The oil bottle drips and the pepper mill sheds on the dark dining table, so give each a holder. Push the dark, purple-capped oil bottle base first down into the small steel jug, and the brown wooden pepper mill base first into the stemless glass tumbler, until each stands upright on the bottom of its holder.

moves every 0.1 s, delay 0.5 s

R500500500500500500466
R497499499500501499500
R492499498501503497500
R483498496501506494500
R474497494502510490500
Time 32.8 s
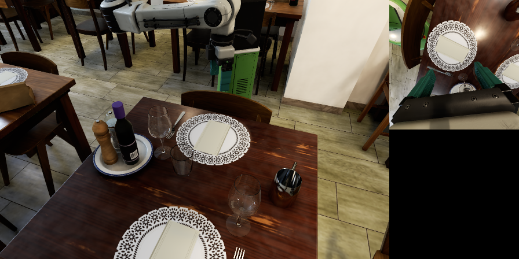C543 R521611427500600500525500403094e443565450

R467496491502512488500
R465496490501513487500
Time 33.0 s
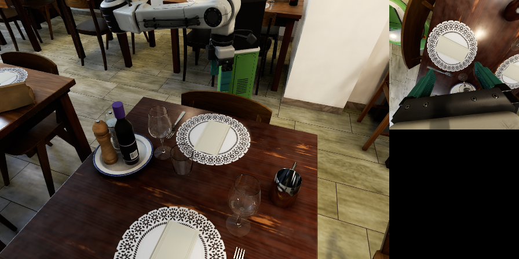C543 R521611426500600500524500403094e443565450

R465495490500514486500
R464495490500514486500
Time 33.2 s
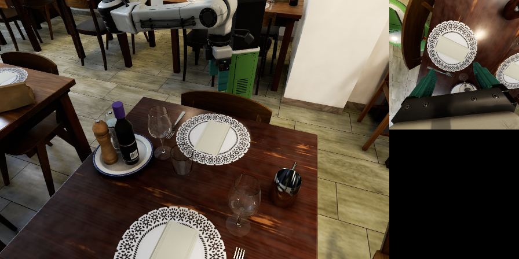C543 R518611426504600501520500402080e438566451

R463495489500513486500e462523527
R464495489499513487500e467524528
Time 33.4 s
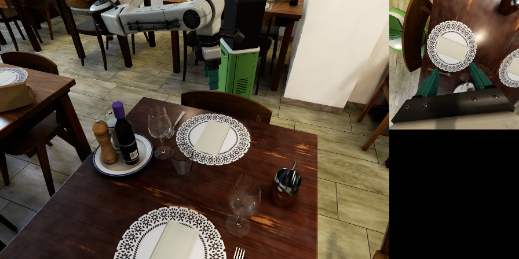C543 R511610424513599502512500401062e429569455

R464495488498514487500
R463494488498514487500
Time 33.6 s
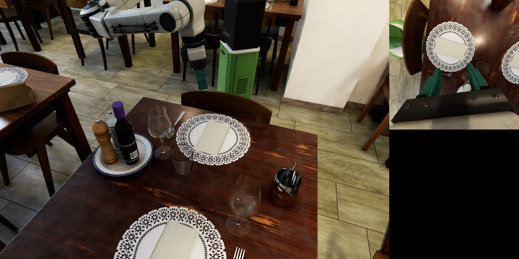C543 R504609422523597500501499400060e419573459

R463494488497514487500
R463494488496513487500
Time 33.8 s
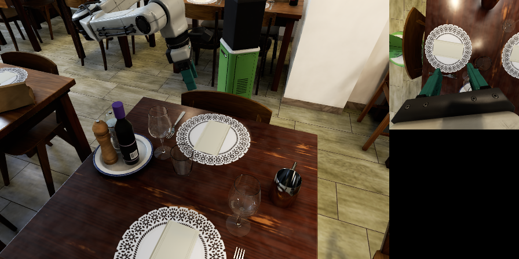C543 R496608419533594497492500400060e411577465

R463494487495513487500
R462495487495513487500
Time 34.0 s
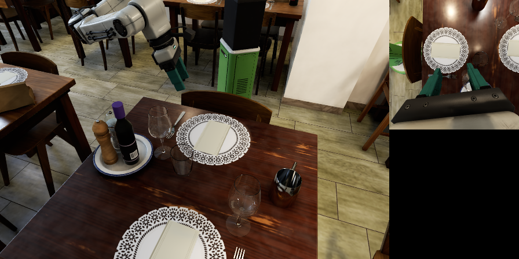C543 R488607417541591492482499402060e404582471

R462494487494514488500
R462494487494514488500e493524530
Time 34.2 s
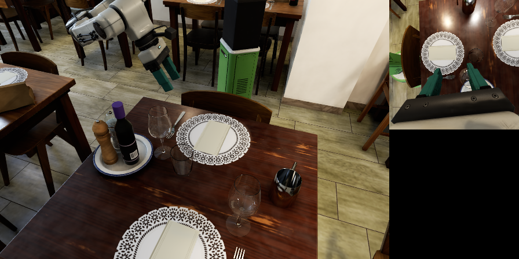C543 R480606414549586485471500404060e398587478

R462494487493514489500e496525528
R461496487492514489500
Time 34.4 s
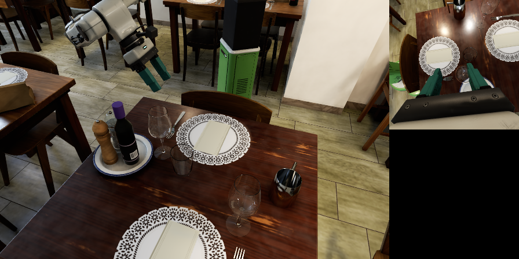C543 R474605412554582480465500406060e396589481

R462497487492513490500
R463500487492512490500
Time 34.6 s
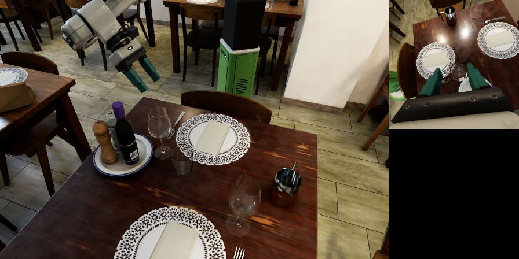C543 R464603409559574469453500412060e391596492

R471503490493510492500
R482507494495507495500
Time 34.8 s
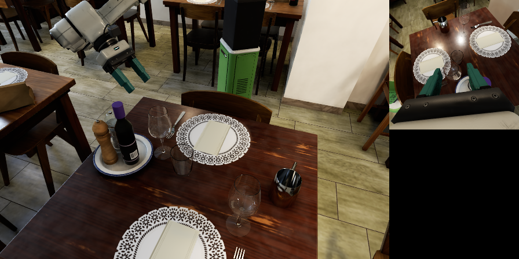C543 R456602406562567459444500417060e391601498

R491506497
R496504498499502499500
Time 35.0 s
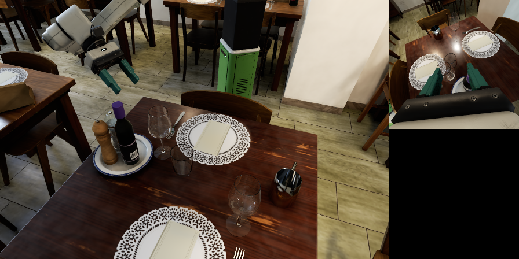C543 R448602404562560449437500423060e390606503

R498501499
hold
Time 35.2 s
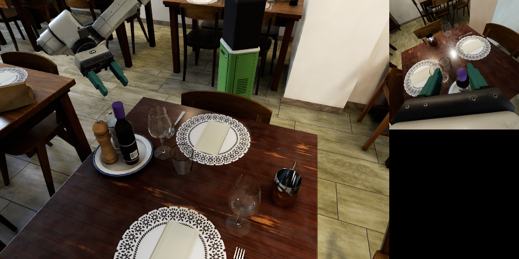C543 R442602402562554443432500427060e391608505

hold
R501501500
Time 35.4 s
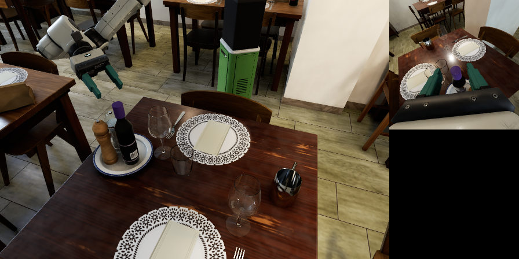C543 R439604400561550439429500430060e392612509

R505506499
R509512496500500500487
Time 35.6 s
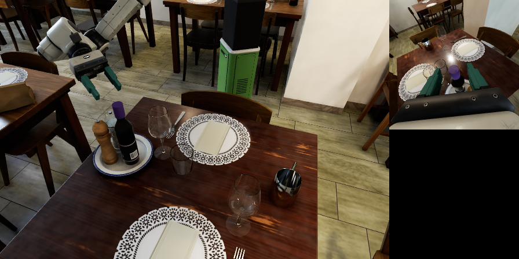C543 R438604400560550438428500430060e393613510

R512521492
R512527489500500501479
R510524490
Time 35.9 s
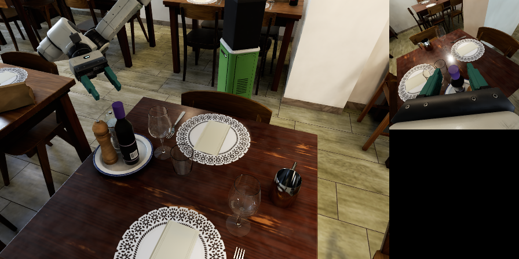C543 R438604400560550438428500430060e393613510

R507516493500500500500
R504508497
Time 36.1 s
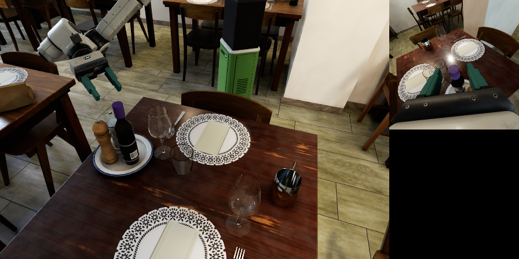C543 R439606400560550438428500430060e394614509

hold
hold
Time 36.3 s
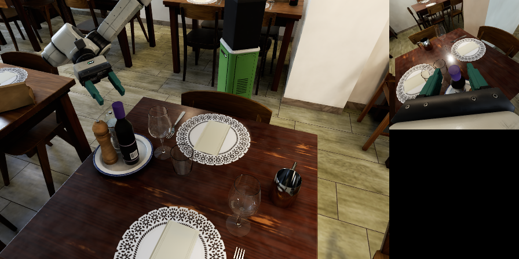C543 R442611398560550438428500430060e396616509

R500499500500500500461
hold
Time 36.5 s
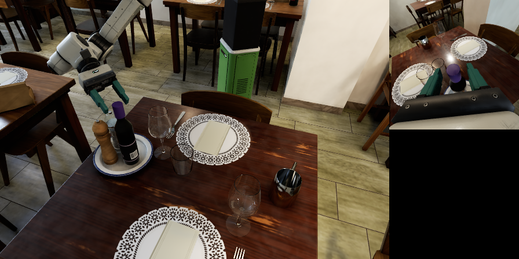C543 R444615396560550438428500430050e398617508

hold
hold
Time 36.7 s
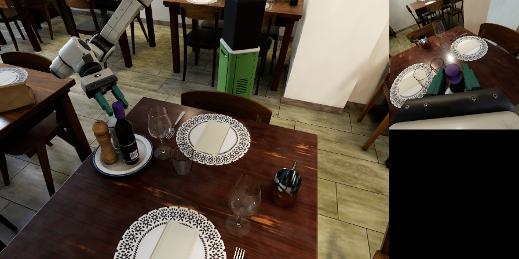C543 R444617395560550438428500430039e398617508

hold
hold
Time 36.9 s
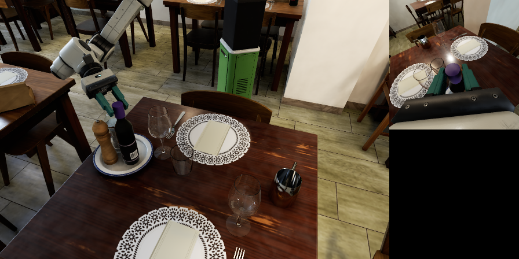C543 R445617395560550438428500430039e398617508

hold
hold
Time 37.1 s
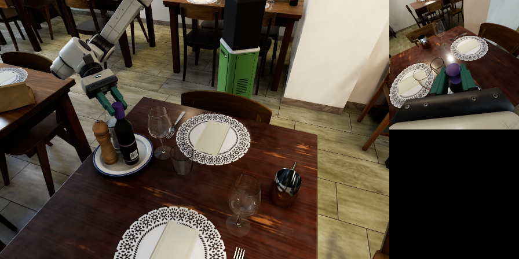C543 R445617395560550438428500430031e398617508

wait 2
R500491501
R500481500
R501465498
R504455495e491478482
R511452486
R520458476499501500500
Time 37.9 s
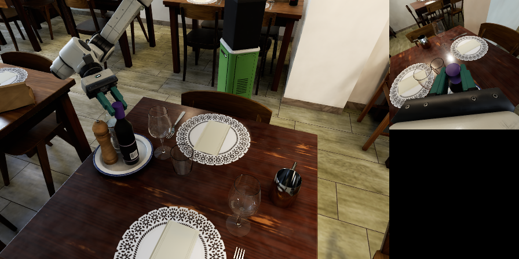C543 R445616395560550438428500430031e398617508

R529468468499502500500
R535476466499503500500
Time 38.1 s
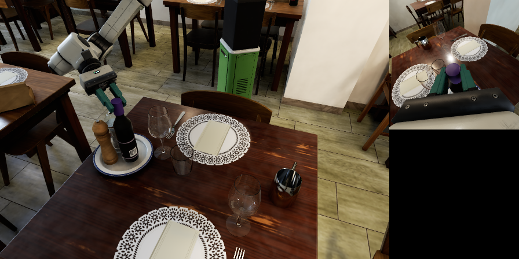C543 R444612395560550438428500430031e397616507

R540485467
R544491469500503500500
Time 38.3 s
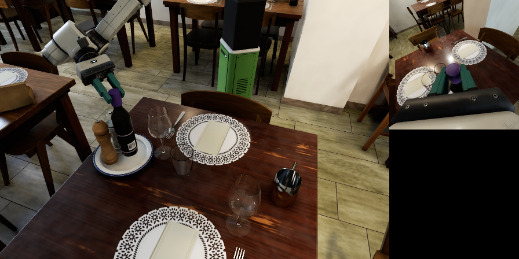C543 R447600392560551438428500430031e394608500

R547495473500503500500
R549496477500503500500
